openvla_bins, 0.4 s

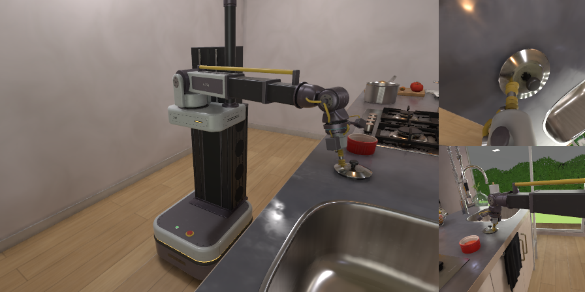R 360 55 738, 20 97 13, 55 -1 -83, 0. Camera 1245, -2 -93 -37

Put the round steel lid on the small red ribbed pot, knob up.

129 113 123 128 127 128 0
